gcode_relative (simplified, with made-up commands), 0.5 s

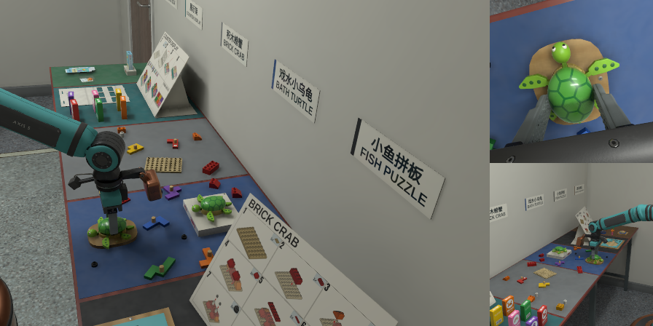R 578 -291 44, 0 1 -100, 17 99 1, 56. Camera 309 -1294 826, 49 71 -50, 84 -53 8

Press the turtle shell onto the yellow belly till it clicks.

G91 G1 X-0.8 Y0.4 Z-15.8 A0.0 B0.0 C0.0 S45.4
